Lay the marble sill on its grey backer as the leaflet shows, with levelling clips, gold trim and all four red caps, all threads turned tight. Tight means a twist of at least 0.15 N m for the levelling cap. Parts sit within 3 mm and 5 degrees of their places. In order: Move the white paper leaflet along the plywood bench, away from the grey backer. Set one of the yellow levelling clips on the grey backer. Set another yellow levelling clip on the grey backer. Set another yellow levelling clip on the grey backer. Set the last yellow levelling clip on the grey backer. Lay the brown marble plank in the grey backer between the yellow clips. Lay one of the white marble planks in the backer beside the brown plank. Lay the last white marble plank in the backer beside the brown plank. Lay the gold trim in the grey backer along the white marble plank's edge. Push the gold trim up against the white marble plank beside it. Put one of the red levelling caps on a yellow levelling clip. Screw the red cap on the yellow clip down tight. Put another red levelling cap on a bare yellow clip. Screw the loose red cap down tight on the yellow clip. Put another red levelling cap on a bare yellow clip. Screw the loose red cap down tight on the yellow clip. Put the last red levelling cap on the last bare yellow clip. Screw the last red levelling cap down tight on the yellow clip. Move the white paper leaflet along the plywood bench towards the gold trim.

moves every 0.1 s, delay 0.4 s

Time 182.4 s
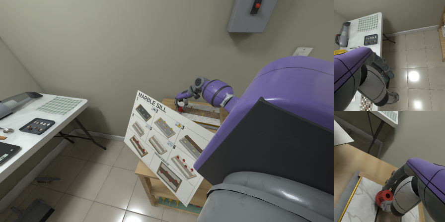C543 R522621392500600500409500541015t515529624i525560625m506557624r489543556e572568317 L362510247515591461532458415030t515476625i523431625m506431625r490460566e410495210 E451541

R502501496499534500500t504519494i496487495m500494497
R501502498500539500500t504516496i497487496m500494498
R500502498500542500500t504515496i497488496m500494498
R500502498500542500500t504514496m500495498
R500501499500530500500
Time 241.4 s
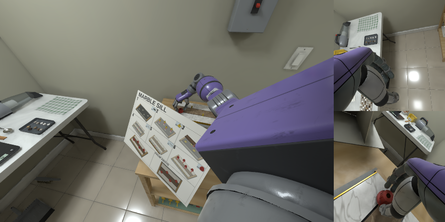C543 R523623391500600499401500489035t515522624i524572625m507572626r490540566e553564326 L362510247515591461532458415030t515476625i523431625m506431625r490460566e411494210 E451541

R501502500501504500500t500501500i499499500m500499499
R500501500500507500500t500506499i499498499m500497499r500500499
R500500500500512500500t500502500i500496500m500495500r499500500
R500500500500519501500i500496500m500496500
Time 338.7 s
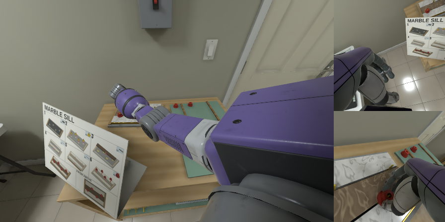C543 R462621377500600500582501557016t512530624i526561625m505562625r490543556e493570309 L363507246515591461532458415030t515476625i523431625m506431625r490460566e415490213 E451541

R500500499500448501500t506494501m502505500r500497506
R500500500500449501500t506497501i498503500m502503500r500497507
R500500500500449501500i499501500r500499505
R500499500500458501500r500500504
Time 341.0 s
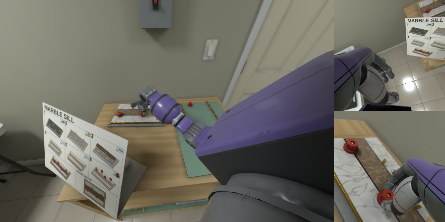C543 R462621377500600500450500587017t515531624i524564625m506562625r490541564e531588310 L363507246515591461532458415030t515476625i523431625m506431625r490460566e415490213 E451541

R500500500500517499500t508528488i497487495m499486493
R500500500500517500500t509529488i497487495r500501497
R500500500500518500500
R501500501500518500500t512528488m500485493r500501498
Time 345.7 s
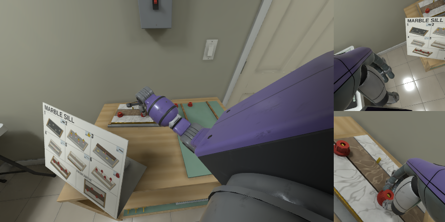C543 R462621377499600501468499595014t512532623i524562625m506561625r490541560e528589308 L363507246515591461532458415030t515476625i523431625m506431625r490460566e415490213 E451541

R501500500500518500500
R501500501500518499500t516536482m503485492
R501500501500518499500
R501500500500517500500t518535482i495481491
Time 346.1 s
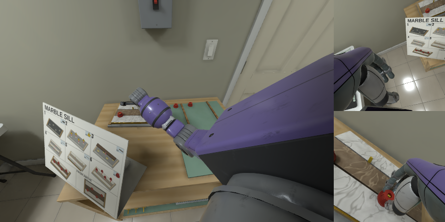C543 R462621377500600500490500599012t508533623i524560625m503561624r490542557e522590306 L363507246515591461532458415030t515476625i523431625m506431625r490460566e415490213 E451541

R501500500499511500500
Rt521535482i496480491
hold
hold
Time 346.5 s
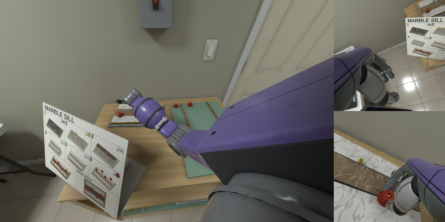C543 R462621377500600501519499598009t506535622i525560625m502559624r490543556e515589305 L363507246515591461532458415030t515476625i523431625m506431625r490460566e415490213 E451541

Rt520535481i492479490m502487493
Ri491478490m502491496
hold
Rt518535481i500475490m501497498
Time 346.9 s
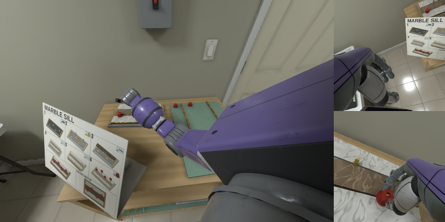C543 R462621377500600500525500597008t508535622i528560625m503556623r490543556e513588305 L363507246515591461532458415030t515476625i523431625m506431625r490460566e414490213 E451541

Rt514527488i503479492m500499499
Rt505510497i501493498m500500499
Rt499500500i499500500m500501500
Rt499499500i497501500
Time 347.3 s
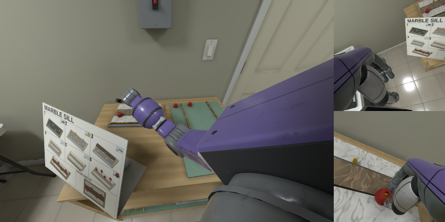C543 R463621377500600500525500597007t511535623i517564625m505550621r490543556e513588305 L363507246515591461532458415030t515476625i523431625m506431625r490460566e414490213 E451541

Rt500499500i499502500m500502501
Rt501499500i499502500m500503501
Rt502493500i500506500m499510502r500499502
Rt504485501i501513500m500522504r500499505
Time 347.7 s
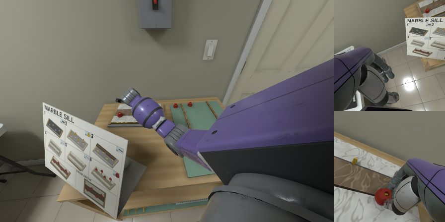C543 R463621377500600500526500597010t510533623i518565625m505551620r490543556e513588305 L363507246515591461532458415030t515476625i523431625m506431625r490460566e414490213 E451541

Rt505484501i504512500m501527505r500497506
Rt503491501i504506500m503524503r500498506
Rt502498500i504500500m502507501r500499505
Ri503497500m501498500r500500504
Ri502497500
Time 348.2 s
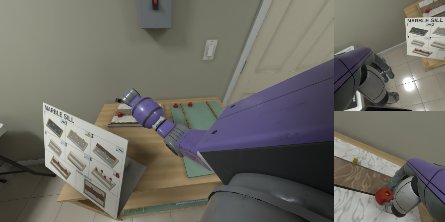C543 R462621377500600500526500597025t512526624i518572625m504560622r490542558e513588305 L363507246515591461532458415030t515476625i523431625m506431625r490460566e414490213 E451541

R497499501500497500500m500497500
R496495501500494500500
R497484501500494500500
R501475501500495500500
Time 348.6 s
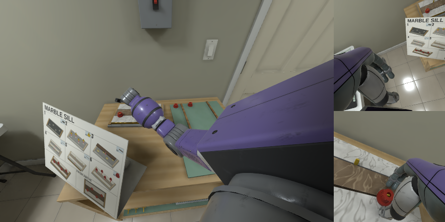C543 R462621377500600500525500597045t515518624i523578625m506578625r490540565e513588305 L363507246515591461532458415030t515476625i523431625m506431625r490460566e414490213 E451541

R513473506500494500500e515497511
R528478511500491500500 Le500500500
R542488516500488500500
R550495519500485501500
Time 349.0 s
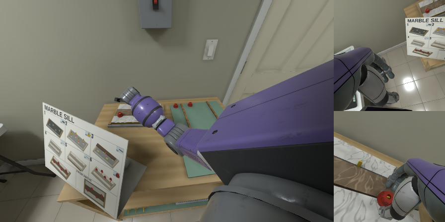C543 R461618377500600500519500598042t515518624i524576625m506576625r490540566e513587306 L363507246515591461532458415030t515476625i523431625m506431625r490460566e415490213 E451541

R553500520499484500500
R554499521500485500500
R553500521500485500500
R553500521500485500500
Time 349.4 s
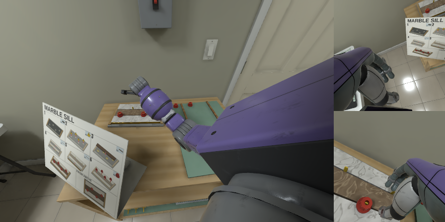C543 R471609382500600500506500600042t515518624i524576625m506576625r490540566e523587310 L363507246515591461532458415030t515476625i523431625m506431625r490460566e415490213 E451541

R553499521500484500500
R553499520500484500500
R554500520500485500500
R553500520500485500500
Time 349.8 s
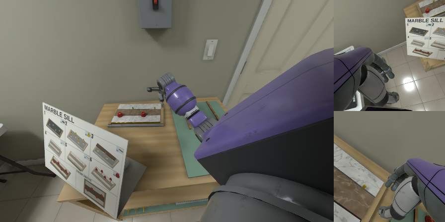C543 R494609391500600500483500598042t515518624i524576625m506576625r490540566e544586313 L363507246515591461532458415030t515476625i523431625m506431625r490460566e415490213 E451541

R551500520500485500500
R549499520500485500500
R542499517501488500500
R532500512501491500500
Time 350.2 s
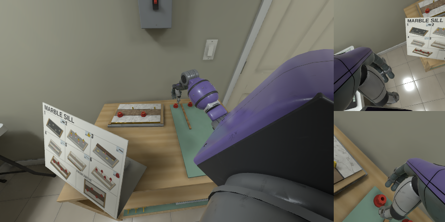C543 R517609401500600500460500592042t515518624i524576625m506576625r490540566e559579315 L363507246515591461532458415030t515476625i523431625m506431625r490460566e414490213 E451541

R518500506500494500500
hold
R500501500500500499500
hold
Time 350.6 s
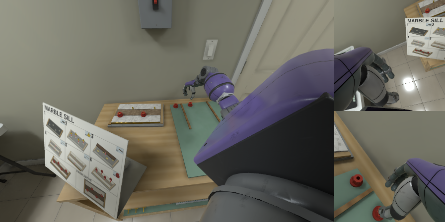C543 R538608409499600500442500581042t515518624i524576625m506576625r490540566e565570319 L363507246515591461532458415030t515476625i523431625m506431625r490460566e414490213 E451541

R500500500
R500498501 L499504501
Re501506501 L499509501e492512494
Re503512501 L499514500e489517491
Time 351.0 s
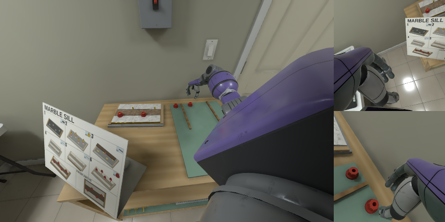C543 R542608411499600500438500578042t515518624i524576625m506576625r490540566e565567321 L363507246515591461532458415030t515476625i523431625m506431625r490460566e415490213 E451541

R499500499e504515501 L500517500e488521489
Re504512502 L501514500500500500500e490519489
Re503513502 L500518499e490521491
Re503513503 L500518499e492521492
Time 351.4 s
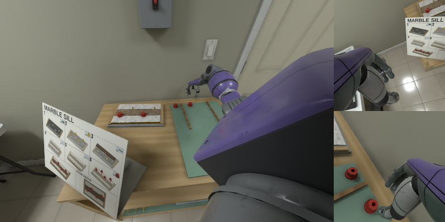C543 R543607411500600500438500578042t515518624i524576625m506576625r490540566e565566321 L363507246515591461532458415030t515476625i523431625m506431625r490460566e413492211 E451541

R500500500e503513503 L501517499e494520493
R501500500e503511503 L501514499e495517494
R500500500e502509502 L501511499e496513495
R500501500e501507502 L501508500e497510496
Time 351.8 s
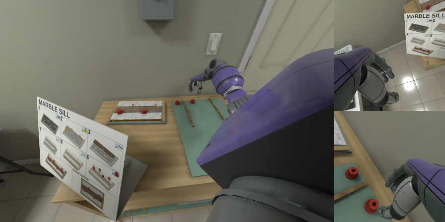C543 R545600409500600500438500578042t515518624i524576625m506576625r490540566e569565320 L365507244515590460532457415030t515476625i523431625m506431625r490460566e410494205 E451541

Re501505501 L501505500501500500500e498506497
R500500500
hold
hold
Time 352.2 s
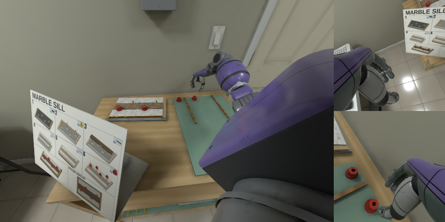C543 R547591407500600500438500578042t515518624i524576625m506576625r490540566e572561320 L367505242515590460532457415030t515476625i523431625m506431625r490460566e410492200 E451541

hold
hold
R502509500 L500500500
R504516499
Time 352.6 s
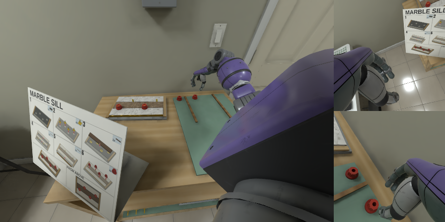C543 R547589407500600500438500578042t515518624i524576625m506576625r490540566e573560320 L368504241515591461532458415030t515476625i523431625m506431625r490460566e410492199 E451541

R504513499
hold
hold
hold
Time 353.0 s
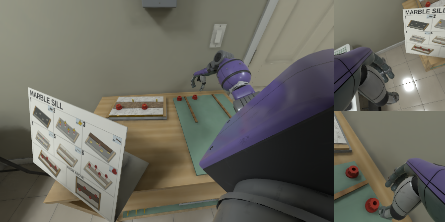C543 R548592407500600500438500578042t515518624i524576625m506576625r490540566e573561319 L368505241515591461532458415030t515476625i523431625m506431625r490460566e410492199 E451541

R497510499
R495519497500500499500
R495521497
R497519499
R499517500
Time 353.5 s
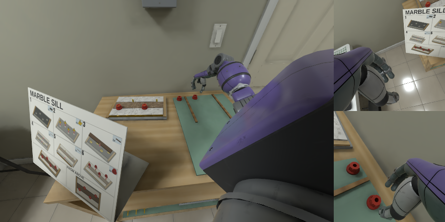C543 R549594407500600500438500578042t515518624i524576625m506576625r490540566e573562319 L368505241515591461532458415030t515476625i523431625m506431625r490460566e410492199 E451541

R500514500
R500509500
hold
R500500500
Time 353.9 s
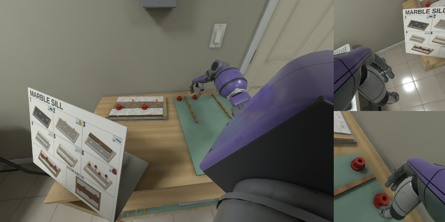C543 R547602406500600500438500578042t515518624i524576625m506576625r490540566e572566317 L368505241515591461532458415030t515476625i523431625m506431625r490460566e410492199 E451541

hold
Rt500502500i500497500m500498500
Rt500504500i500495500m500496500
Ri500495500m500496500
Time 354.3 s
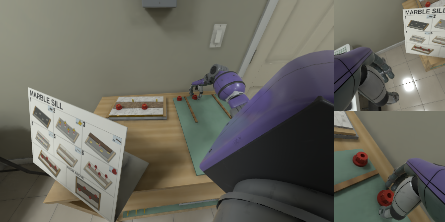C543 R547606406501600500438500578042t515518624i524576625m506576625r490540566e571568316 L368505241515591461532458415030t515476625i523431625m506431625r490460566e410492199 E451541

Rt500504500i500495500m500496500
Rt500503500i500495500m500496500
Rt500503500i500495500m500496500
Rt500503500i500495500m500496500
Rt500503500i500495500m500496500
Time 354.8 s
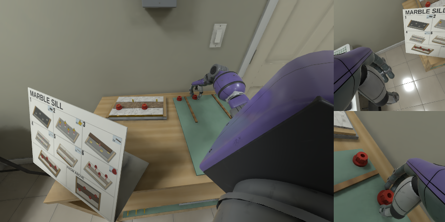C543 R547606406501600500438500578035t515522624i524571625m506572625r490540566e571568316 L368505241515591461532458415030t515476625i523431625m506431625r490460566e410492199 E451541

Rt500504500i500494500m500496500
Rt500504500i500494500m500496500
Rt500504500i500494500m500496500
Rt500499500i500499499m500496500
